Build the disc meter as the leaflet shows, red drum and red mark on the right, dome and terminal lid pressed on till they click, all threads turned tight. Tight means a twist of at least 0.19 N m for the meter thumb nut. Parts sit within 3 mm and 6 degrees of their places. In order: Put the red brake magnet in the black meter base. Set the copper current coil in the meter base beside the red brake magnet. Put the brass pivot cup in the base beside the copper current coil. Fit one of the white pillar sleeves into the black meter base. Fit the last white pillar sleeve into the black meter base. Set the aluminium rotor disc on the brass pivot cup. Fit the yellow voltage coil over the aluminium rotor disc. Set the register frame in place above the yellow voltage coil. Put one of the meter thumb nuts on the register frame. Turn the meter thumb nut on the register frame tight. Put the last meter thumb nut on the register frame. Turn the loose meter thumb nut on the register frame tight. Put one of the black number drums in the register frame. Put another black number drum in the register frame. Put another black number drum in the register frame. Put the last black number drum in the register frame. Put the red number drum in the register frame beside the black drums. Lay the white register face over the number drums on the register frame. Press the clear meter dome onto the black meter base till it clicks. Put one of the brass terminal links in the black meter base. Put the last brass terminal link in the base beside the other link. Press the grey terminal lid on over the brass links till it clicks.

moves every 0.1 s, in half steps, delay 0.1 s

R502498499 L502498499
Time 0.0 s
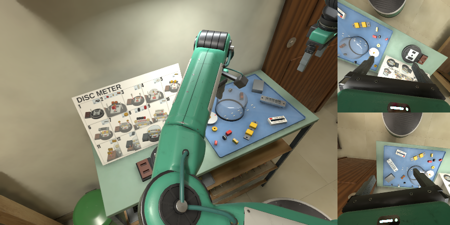C550 R614617399499600500423499437110e703576424 L519626359501600500423501436110e494581270

B501503499
B503510497
B507520493
B511531490
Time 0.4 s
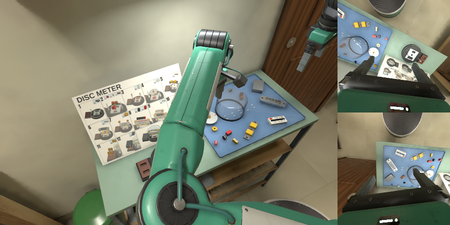C550 R613617399499600500422499437110e702576423 L518625359500600500422500437110e493581270

B514540488
B516548485
B519554483
B521560481
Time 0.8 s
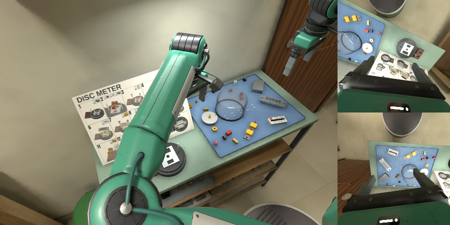C550 R599617393499600500420499440110e691576416 L502626358501600500420501440110e476582270

B522562480
B522564479
B522564480
B522562480
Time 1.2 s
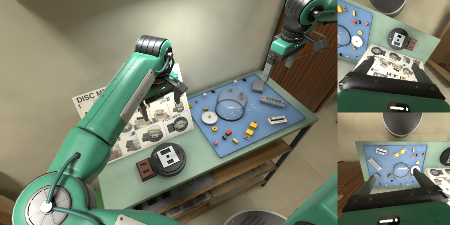C550 R579617387499600500416499445110e673576403 L481626357501600500417501445110e450581271

B521559481
B518553483
L504498499 B515546486
B513537488
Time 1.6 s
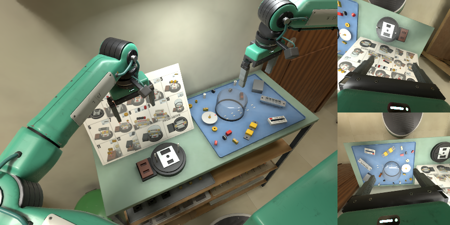C550 R560617382499600500414499450110e655576393 L460626357501600500414501449110e425581273

B510528491
R506500500 B506519494
hold
hold
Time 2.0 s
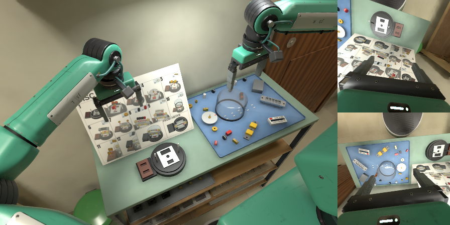C550 R552617380499600500412499452110e645576388 L452626358501600500413501452110e412581274

hold
hold
hold
hold
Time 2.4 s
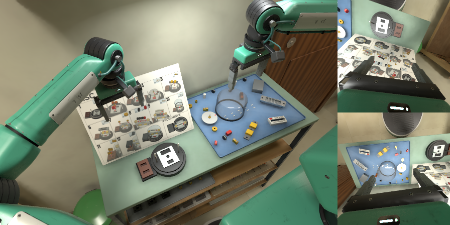C550 R553617380499600500412499452110e645576388 L453626358501600500413501452110e412581274

hold
hold
hold
hold
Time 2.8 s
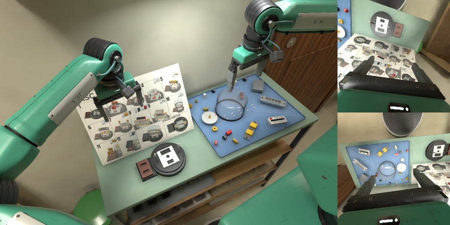C550 R553617380499600500412499452110e645576388 L452626357501600500413501451110e412581274

R500482497 L500482497
R500468497500504500460 L496468493
R499476496500516500460 L478470469
R499494493500528500460 L456484443
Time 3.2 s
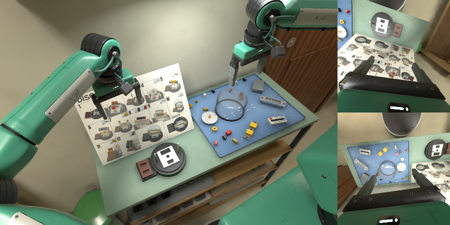C550 R553613380499600500411499454093e645575387 L452622357501600500413501452110e412580274

R496510493500534500460 L441496426
R496518493502536499462 L435504422e475518416
R498522494502536499500e497496500 L436508423e479520415
R499522493500536500500e499494498 L439508423e482526418
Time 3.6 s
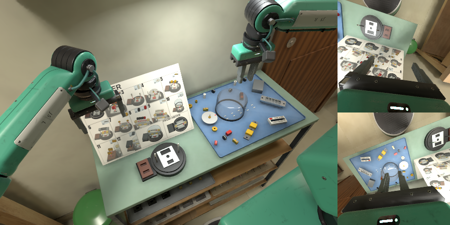C550 R552616379500600500402500478026e644575387 L439621341501600501413501452110e406583258

R499522493500538500500 L440508422e486528420
R499524493500538500500 L437508422e490528419
R499528493500536500500 L437508422e494530417
R499528496500536500500 L439508423499500498500e498530422
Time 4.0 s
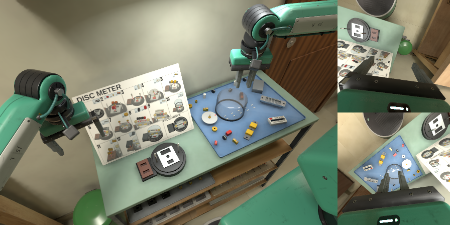C550 R551622378500600500400500506026e644573387 L425624325501600501413501452110e403589239

R499528496500536500500 L440508425e502530426
R500530494501536502500 L444508429e506524434
R500532494501536502500 L457506445e505524448
R500534494500536500500 L472502461e504518468
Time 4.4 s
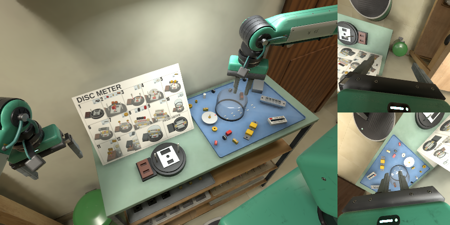C550 R551628377500600500405499533026e644574387 L412626310502600501413502452110e404595222

R500538494500536500500 L487500482e502504487
R500542494500536500500
R500544494500536500500
R500548494500536500500
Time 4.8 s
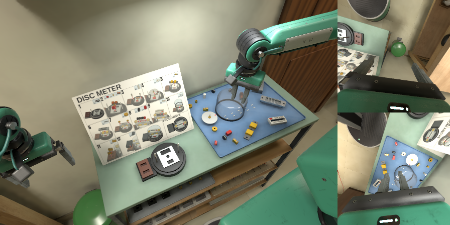C550 R550637376500600500418500557026e643576388 L409626306502600500412502452110e404597217

R500556494501536502500 L503498497
R500566494501536502500
R500580494498534501500e485524513
R500596494498532501500
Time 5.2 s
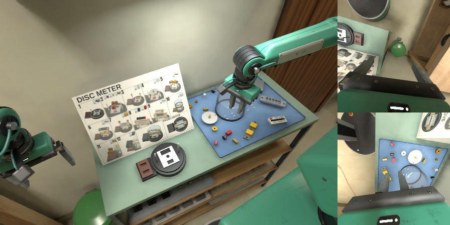C550 R549650375500600500436500577026e641580390 L409626306501600500413501452110e404597217

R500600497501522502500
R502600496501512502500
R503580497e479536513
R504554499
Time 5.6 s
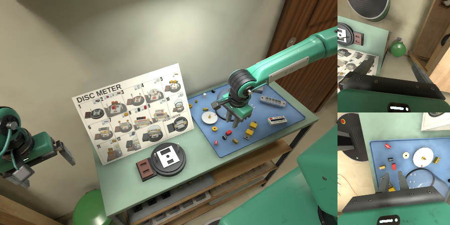C550 R549672374500600500448500585026e637588394 L409626306501600500413501452110e404597217

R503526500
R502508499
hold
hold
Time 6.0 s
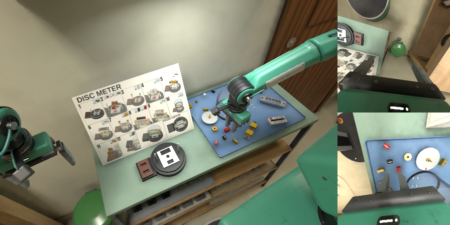C550 R549677374499600500448500585026e635591395 L410626306501600500413501452110e404597217

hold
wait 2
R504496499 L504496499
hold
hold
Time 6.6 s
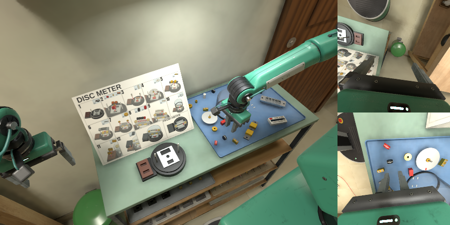C550 R549677374499600500447500585026e635591395 L410626306502600500413501452110e404597217

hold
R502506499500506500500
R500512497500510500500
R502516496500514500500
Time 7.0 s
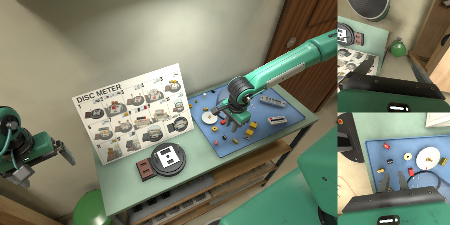C550 R549678374499600500450500586026e635591395 L410626306501600500413501452110e404597217

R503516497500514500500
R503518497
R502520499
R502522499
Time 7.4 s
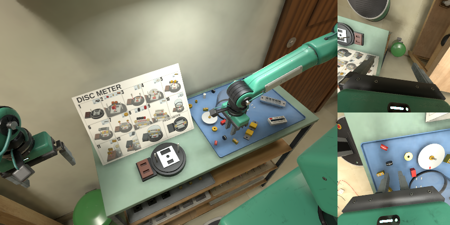C550 R549682374499600500456500590026e634593396 L410626306501600500413501452110e404597217

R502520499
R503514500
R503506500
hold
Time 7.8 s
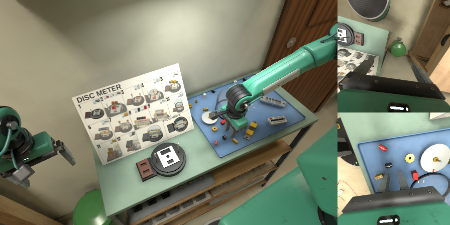C550 R549686374499600500456500590026e633596397 L410626306501600500413501452110e404597217

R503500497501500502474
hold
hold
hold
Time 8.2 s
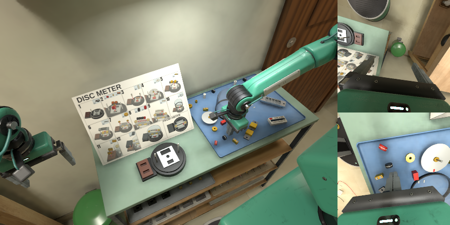C550 R549686374499600500456499590000e634596397 L410626306501600500413501452110e404597217

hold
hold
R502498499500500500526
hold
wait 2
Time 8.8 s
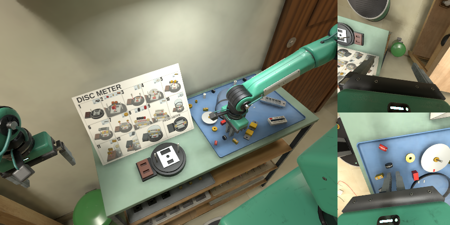C550 R549686374499600500456499590023e634596397 L410626306501600500413501452110e404597217

R503490500
R503474500
R502462499e500476494
R502458499
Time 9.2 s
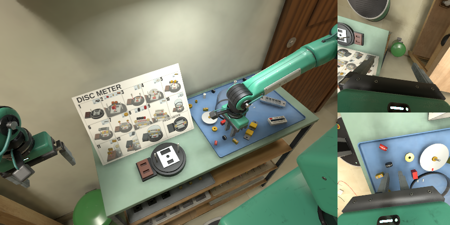C550 R549684374499600500456499590026e634595396 L410626306502600500413501452110e404597217

R500466500
hold
hold
hold
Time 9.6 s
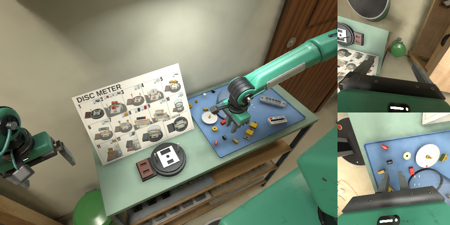C550 R549677374499600500456499590026e635591395 L410626306501600500413501452110e404597217

hold
R503480500
R499464508500498500493
R493482541500492500500
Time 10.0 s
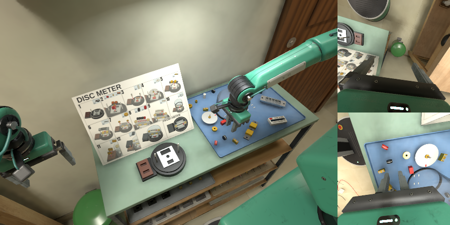C550 R549675374499600500456499590024e636591395 L410626306502600500413501452110e404597217

R487512570500486500500
R487524570500486500500
R489518552500490500500e485506505
R495508525e487502503
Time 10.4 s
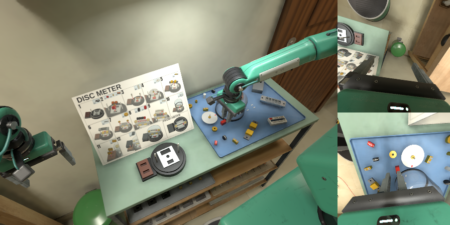C550 R546677387499600500448500586019e636592395 L410626307501600500413501452110e404597217

R500500506503498500500
hold
hold
R503506500
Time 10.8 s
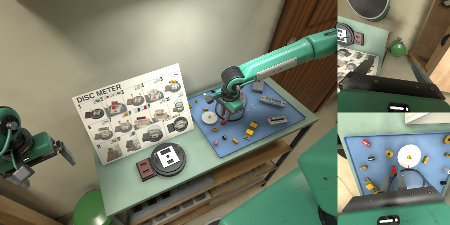C550 R546677389499600501447499585019e634592396 L410626306501600500413501452110e404597217

R502512499
R502514499
R503514497
R503518497
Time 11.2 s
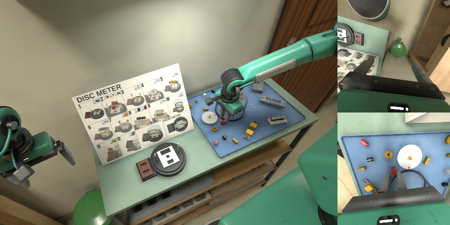C550 R546680389499600501447499585019e634593396 L410626306502600500413501452110e404597217

R502520499
R503522500
R503520500
R502514499
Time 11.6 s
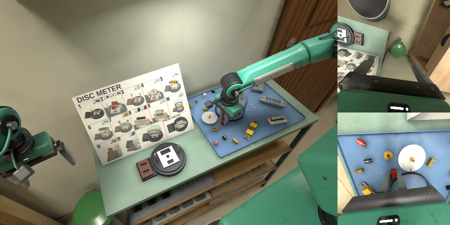C550 R546684389500600501447499585019e633595397 L410626306501600500413501452110e404597217

R502506499
hold
hold
R503498500500500500481
hold
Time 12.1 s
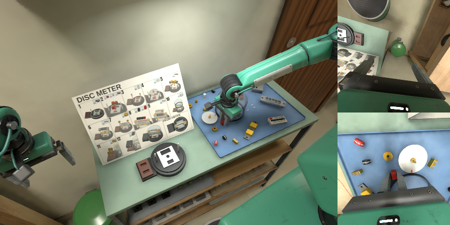C550 R546686389499600501447499585019e633596397 L410626306501600500413501452110e404597217

R502500499
hold
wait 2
R502482499
R498462494
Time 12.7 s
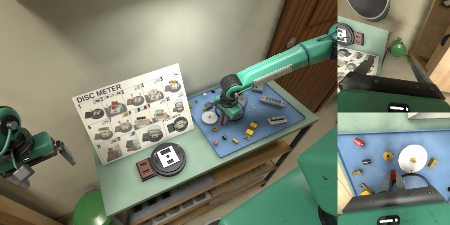C550 R546686389500600501447499585013e633596397 L410626306501600500413501452110e404597217

R475452477500502500500e474472501
R449454457500504500500e444470506
R432458443500504500500e424474507
R425462438500504500500e415478505
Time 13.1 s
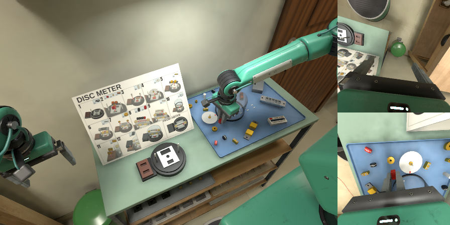C550 R540677385499600501448499586013e628591397 L410626306501600500413501452110e404597217

R425462438500504500500e412478502
R428462438498504501500e412478497
R428464438498506501500
R428464438
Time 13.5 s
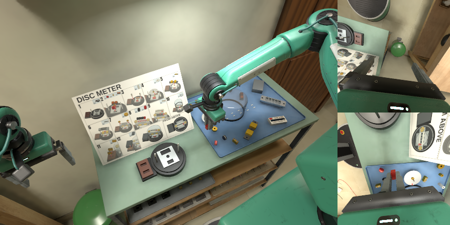C550 R524669371500600500451499587013e609586397 L410626306501600500413501452110e404597217

R426464437501504502500
R426464440501506502500
R426464437500506500500e411480474
R428468438498504501500e413482470
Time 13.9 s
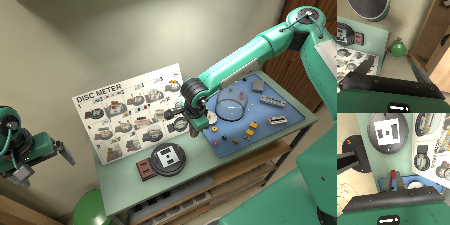C550 R507662358500600501454499589013e590582394 L410626306501600500413501452110e404597217

R429486440498504501500e414492469
R433504444500504503500
R450526458501504502500
R468542472
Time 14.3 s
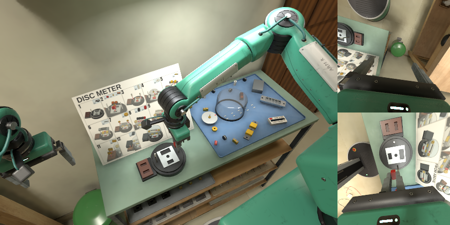C550 R492659345500600500457500590013e572580387 L410626306501600500413501452110e404597217

R483554483
R494556490
R500552494
R502540499
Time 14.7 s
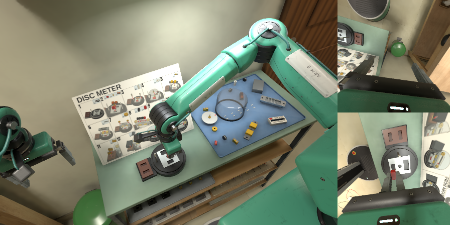C550 R486670341500600500458500591013e563586385 L410626306501600500413501452110e404597217

R502524499
hold
hold
hold
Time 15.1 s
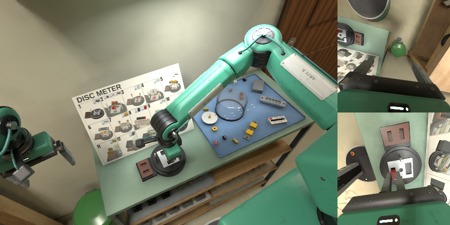C550 R486676340499600500458499591013e562589385 L410626306502600500413501452110e404597217

R502502499
R502506499
R503508497498500501500
R503508497
R503508497
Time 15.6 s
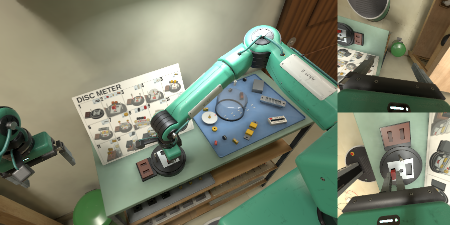C550 R486677340499600500458500591013e562590385 L410626306502600500413501452110e404597217

R502506499
R502504499
R503506500
R503506500
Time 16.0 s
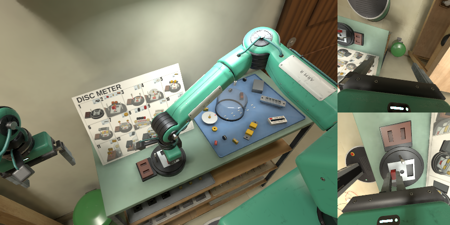C550 R486679340499600500458500591013e562591385 L410626306502600500413501452110e404597217

R503506500
R502502499
R503500497
hold
